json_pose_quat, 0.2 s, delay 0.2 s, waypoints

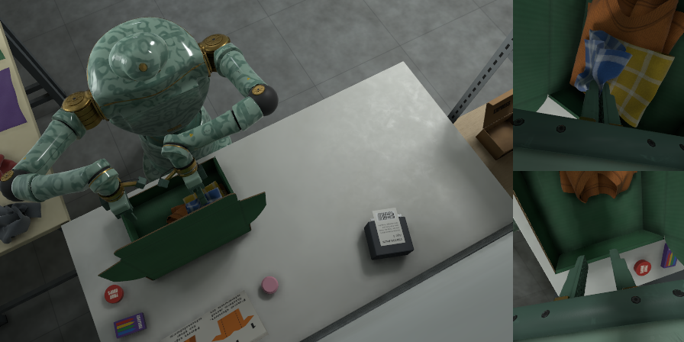R 520 -225 976, 22 0 -97, 97 2 22, 33. L 555 -13 908, 56 2 -83, -83 -1 -56, 3. Base. Camera 1041 10 2210, -35 12 -93, 44 90 -5
{"right": {"position": [0.520, -0.225, 0.976], "rotation": [0.080, 0.696, 0.709, 0.080], "gripper": 0.033}, "left": {"position": [0.555, -0.013, 0.908], "rotation": [0.212, -0.684, 0.669, -0.200], "gripper": 0.003}, "base": [0.000, 0.000, 0.000]}

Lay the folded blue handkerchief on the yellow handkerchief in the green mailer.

{"left": {"position": [0.537, -0.015, 0.887], "rotation": [0.183, -0.691, 0.677, -0.172], "gripper": 0.000}, "base": [0.000, 0.001, 0.000]}
